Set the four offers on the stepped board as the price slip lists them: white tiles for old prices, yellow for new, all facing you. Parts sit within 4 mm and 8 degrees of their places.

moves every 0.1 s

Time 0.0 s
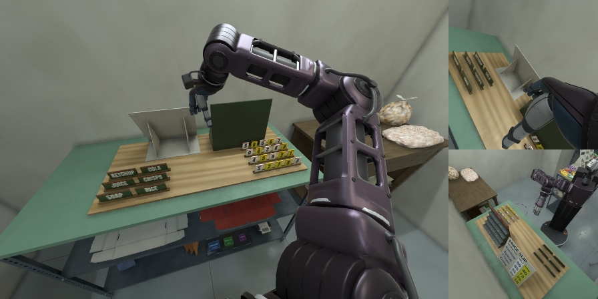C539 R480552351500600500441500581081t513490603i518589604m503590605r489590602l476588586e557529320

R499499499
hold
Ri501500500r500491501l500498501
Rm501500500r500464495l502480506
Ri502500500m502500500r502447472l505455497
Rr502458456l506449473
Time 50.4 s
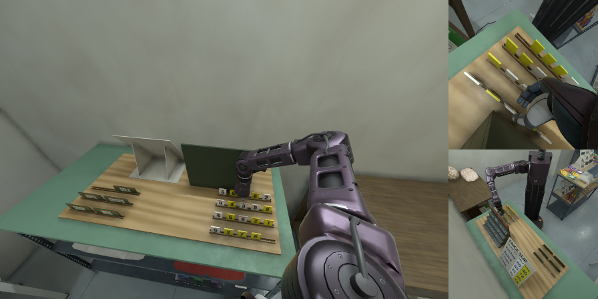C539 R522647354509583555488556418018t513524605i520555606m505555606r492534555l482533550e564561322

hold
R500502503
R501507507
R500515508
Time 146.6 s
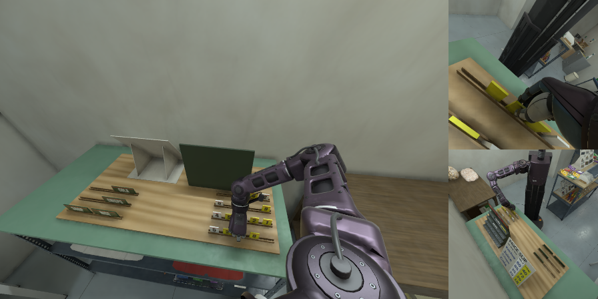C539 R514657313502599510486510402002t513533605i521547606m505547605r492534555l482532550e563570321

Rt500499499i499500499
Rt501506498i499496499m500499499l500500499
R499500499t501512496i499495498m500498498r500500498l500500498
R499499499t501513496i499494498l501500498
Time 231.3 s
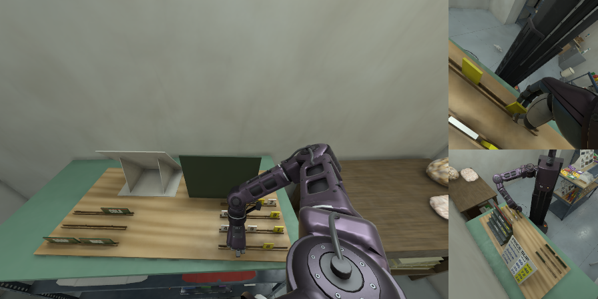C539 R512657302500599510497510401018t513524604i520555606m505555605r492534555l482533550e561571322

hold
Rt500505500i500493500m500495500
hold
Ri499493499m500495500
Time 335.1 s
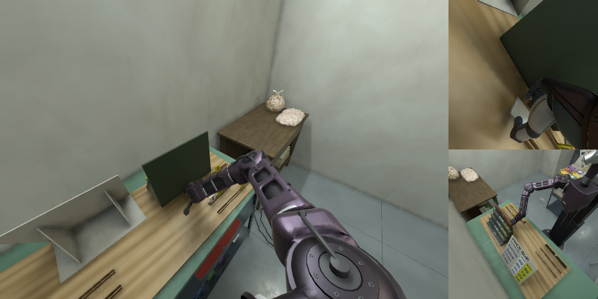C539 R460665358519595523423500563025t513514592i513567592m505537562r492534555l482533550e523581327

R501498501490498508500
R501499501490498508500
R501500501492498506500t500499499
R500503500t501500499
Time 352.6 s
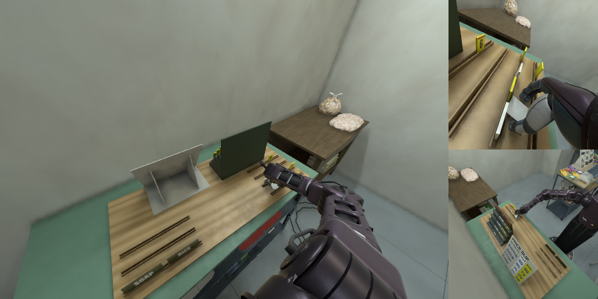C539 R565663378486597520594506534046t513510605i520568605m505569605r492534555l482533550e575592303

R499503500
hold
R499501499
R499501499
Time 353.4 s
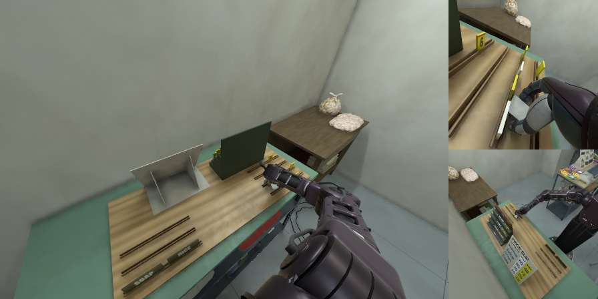C539 R565664378487597520594506534046t513510605i520568605m505569605r492534555l482533550e574594304

hold
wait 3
Rt500504500i500496500m500497500
R500500500t500505500i500495500m500495500
Rt500505500i500495500m500495500
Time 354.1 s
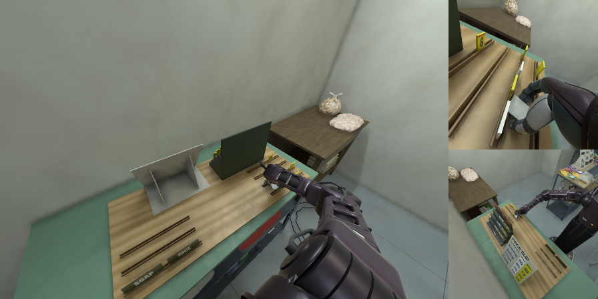C539 R565664378487597520594506534040t513513605i520565605m505566605r492534555l482533550e574593303

Rt500504500i500495500m500495500
Rt500504500i500495500m500495500
Rt500501500i500498500m500495500
Rm499500500
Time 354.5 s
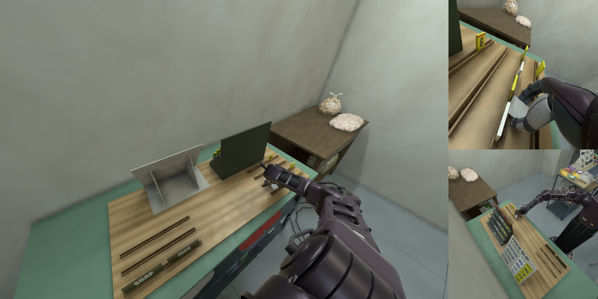C539 R565664378487597520594506534034t512515605i520561606m506561605r492534555l482533550e574593303

Rt500506499i500497500m500499500r500500499l500500499
Rt501512498i500495499m500497499r500500497l500500498
Rt501514497i499494498m500495498
Rr500500498l501500498
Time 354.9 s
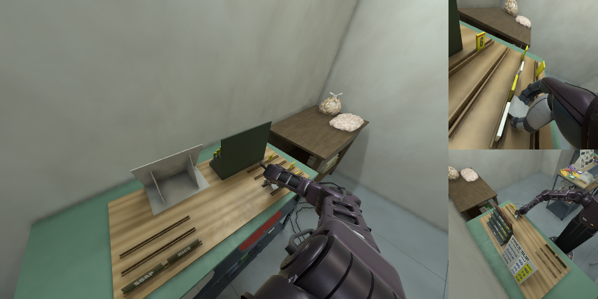C539 R565664378487597520594506534032t513517604i520561605m505562605r492534553l482533549e574593303

R499497500i499493499m500494499r500500498l501500498
R500495500r500500498
R500493500i500492499r500500498l500500498
R500493499
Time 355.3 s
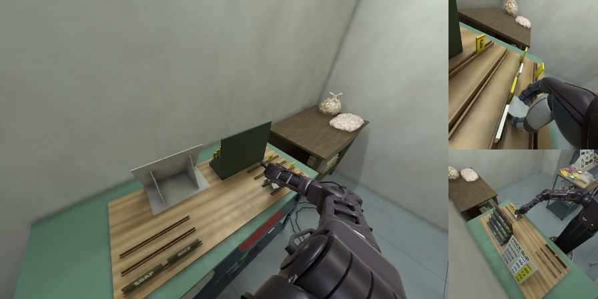C539 R565663378487597520594506534031t513517604i520561605m506561605r492534551l483533546e574593303

R499492499r500500498l500500498
R500491499
R501491498
R501492496m499494498r500501498l500501498
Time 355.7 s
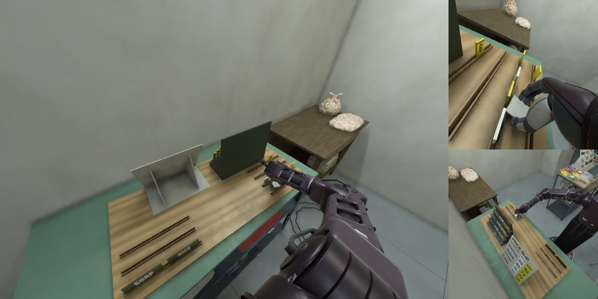C539 R566660378487597520594506534031t512517604i520561605m506561605r492534549l482533545e576591303

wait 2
R500499499
Rr499501499l500501500
hold
R500499499501500500500
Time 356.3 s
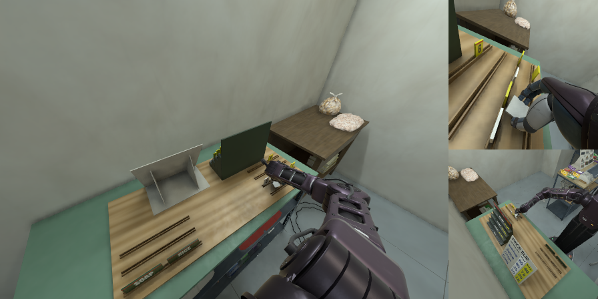C539 R566659378487597520594506534031t512517604i520561605m505561605r492535547l482535543e577589303

R501497498504499501500
R502496496507499502500
R502495495510498503500
R503496495512497503500
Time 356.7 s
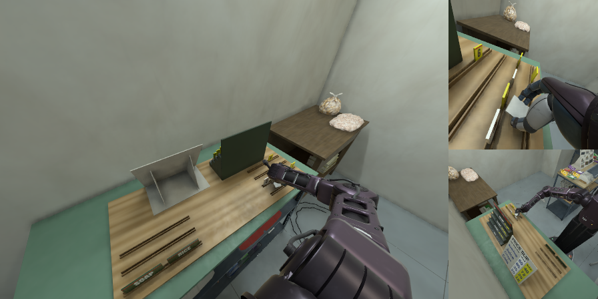C539 R567658377484595528593505536031t512517604i520561605m505561605r491535547l482535543e580587301

R503496495514497504500
R503497495515497505500
R502498495515497506500
R502498495514496506500e511500485
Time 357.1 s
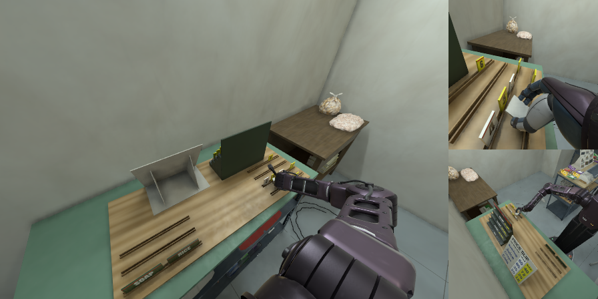C539 R568656376477586545591503541031t512517604i520561605m505561605r491535547l482535543e586583297

R502499495514496506500e510509479
R502499495514497506500e508518473
R503499496515497506500e505525469
R503499496515497506500e501530466
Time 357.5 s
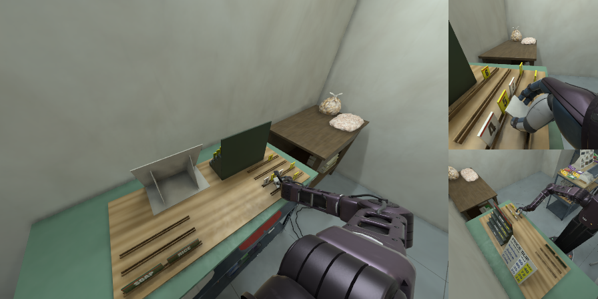C539 R569656375467574559589503546031t512517604i520561605m505561605r491535547l482535543e589588288

R503500496515497507500e497534464
R503500496514497507500e491537464
R502501496514497507500e485539465
R502501496515497507500e479540467
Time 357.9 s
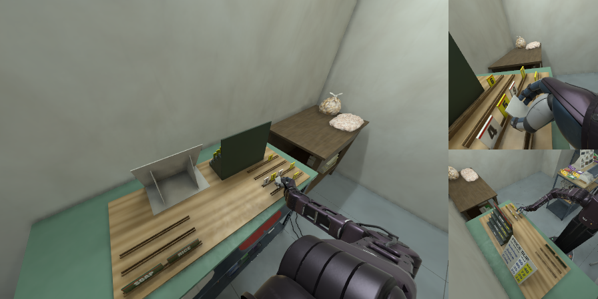C539 R570655374458559570587502550031t512517604i520561605m505561605r491535547l482535543e586602274

R502502497515497507500e472542470
R502502497514497507500
R502502497512497506500e462537481
R501502498510498505500
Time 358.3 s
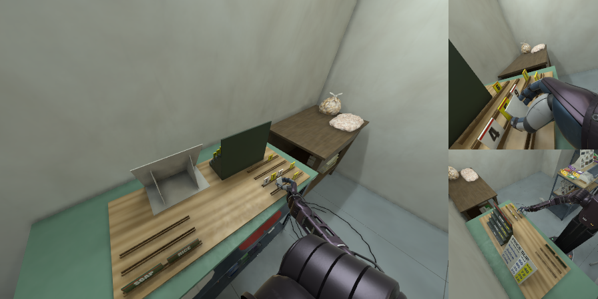C539 R571655373450541577584501554031t512517604i520561605m505561605r491535547l482535543e575616264

R500502498508499504500
R499502499505499503500
hold
hold
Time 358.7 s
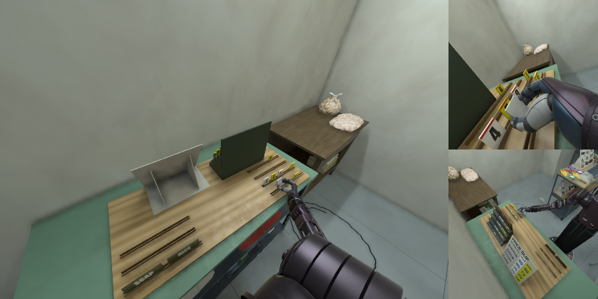C539 R571656373448533579583500555031t512517604i520561605m505561605r491535547l482535543e567622262

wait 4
R498500500
hold
Rt502513498i498492498m501494498r500501500
hold
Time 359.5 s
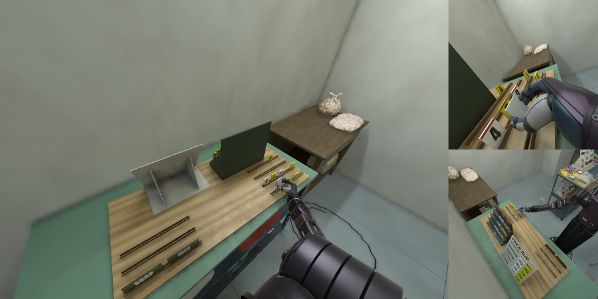C539 R571656373448533579583500555031t513516604i520560605m506561605r491536547l482535543e567622262

R499499500
hold
R500501499500501499500
R500502499500502499500
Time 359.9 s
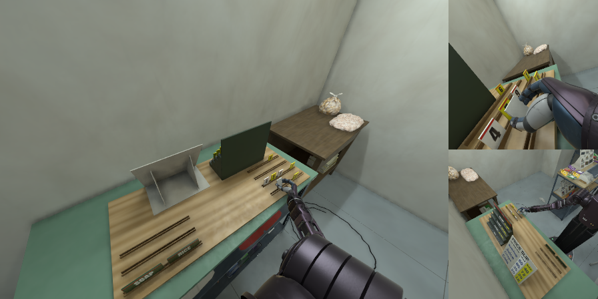C539 R571656373448533579584500555031t513516605i519560605m506560605r491536547l482535543e566622262

R500503499
R499503499
R499503499
R500503499
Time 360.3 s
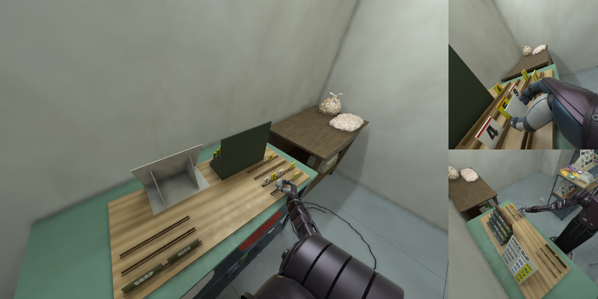C539 R571658373449533579584500554031t513516605i519560605m506560605r491536547l482535543e565623262

R500503499
hold
R499502499
R499503499
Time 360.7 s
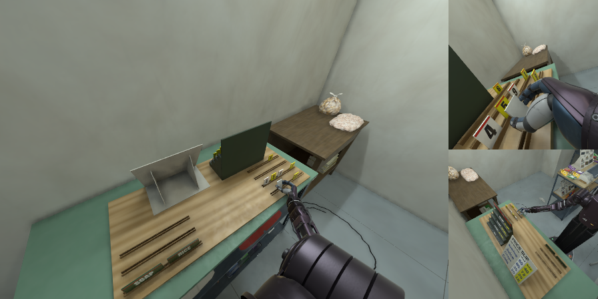C539 R571659372449533580584500554031t513516605i519560605m506560605r491536547l482535543e564624263

R499504499
R499503499
R500502500t500513498i500493499m499495499
R499499500
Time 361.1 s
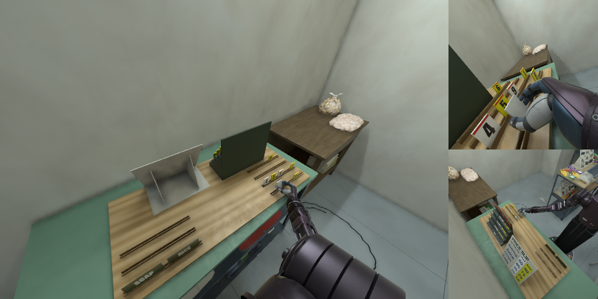C539 R572660372449533580584500554031t514516605i520560605m506561605r491536547l482535543e562625263

R499499500
hold
hold
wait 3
R500500500501500500500
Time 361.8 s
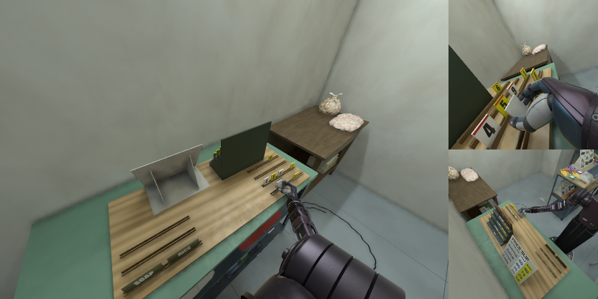C539 R571660372449533580584500554031t513516605i520560605m505561605r491536547l482535543e563624263

R501500499502500501500
R501500498502500501500
R501501498502500501500t499514497
R500501498502500501500
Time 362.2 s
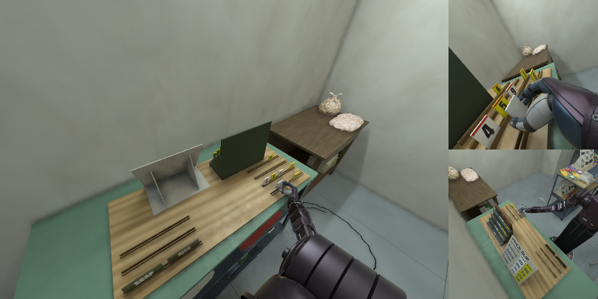C539 R572660372449530580584499554031t513516605i520560605m505561605r491536547l482535543e561625263

R500501498
R500501498
R500502499
hold
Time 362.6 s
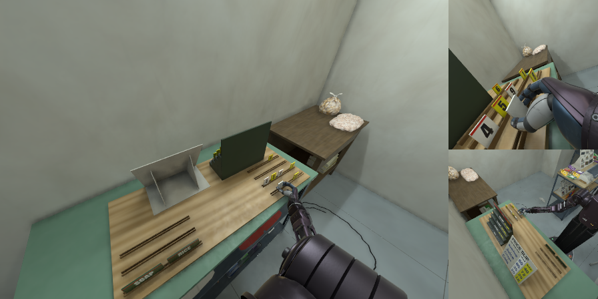C539 R573660371449529581584499554031t512517605i520560605m505561605r491536547l482535543e559626263

hold
hold
R500500498
R501500497t501510498i499495499m500496498
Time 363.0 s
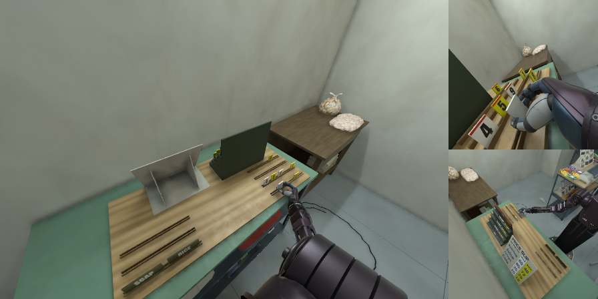C539 R573661371449529581584499554031t512517605i520560605m505561605r491536547l482535543e559626263

Rt500503500i500498500m500498500
Rt500499500i500501500m500501500
Rt500497500i500503500m500504501
Rt500495500i500505500m500506500
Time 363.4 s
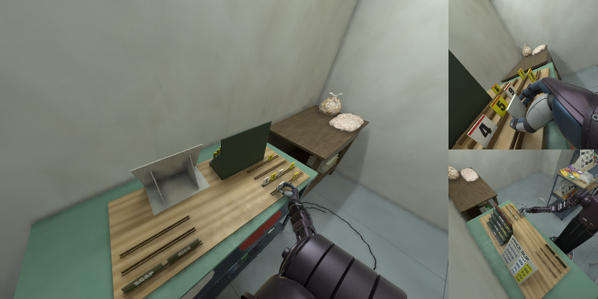C539 R573661371449529581584499554036t512514605i520563606m505563606r491536547l482535543e559626262

Rt500494500i500507500m500508500r500499504l500498502
Rt500496500m500505500r500499503l500499502
Rm500502500r500498505l500498505
R500498499r500500503
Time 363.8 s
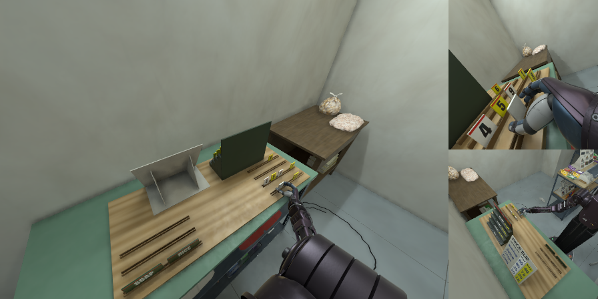C539 R573661371449529581584499554047t512510605i520569606m505569605r492534552l482533547e559626262

R503494493t501500500r500501503l500500503
R507487488500499500500r500500502l501500501
R504473488497495497500l501500501
R495464492493489494500
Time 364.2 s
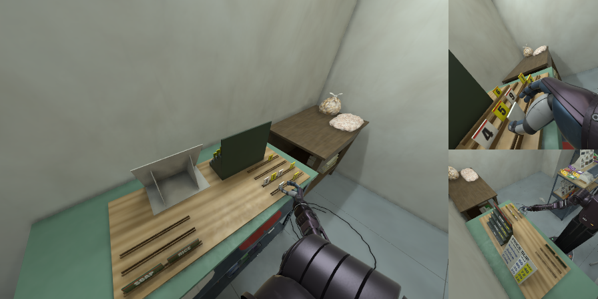C539 R575654367446533578582499557047t513510605i520569606m505569605r492534554l482533549e567623257

R473467499486482489500r500500501l500500501e574436510
R452479506481478485500i500499500
R436492508479477482500r500499501
R429500508481478481500t500506500i500494500m500495500
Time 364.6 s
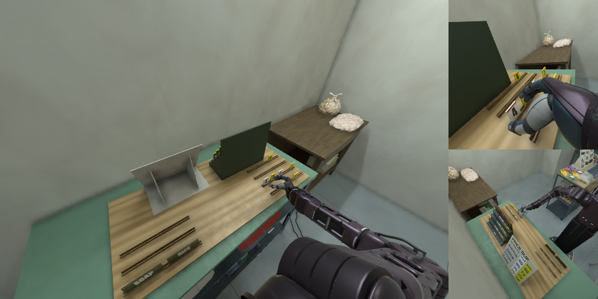C539 R556648368437560550563501578046t513510605i520568606m505569605r492534555l482533550e591597268

R429503505483481481500t500510500i500490500
R431502501486484482500t500506500i500495500m500495500
R435500496488486483500t500505500i500495500m500495500
R435499490490486484500t500501500i500498500m500497500
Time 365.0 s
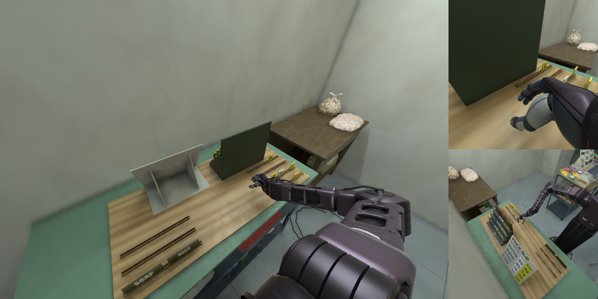C539 R530649367446581525546503589030t513518605i520560606m505562605r492533555l482533550e588583293

R435499482492486483500t500505499i499495499m500498499
R435500473495484483500t500501500i500499500m500499500
R438499463498480482500t500501500m500498500
R445500455501476481500
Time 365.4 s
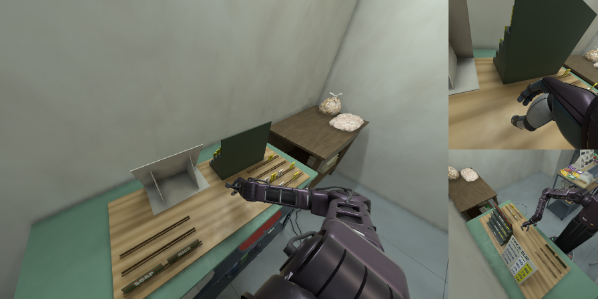C539 R506650355464593510524499597026t513520605i520558606m505560605r492533555l482533550e578592300

R457499449504473481500
R471498445506470482500
R491495446506467485500e511485501
R508494449505465487500e524466502
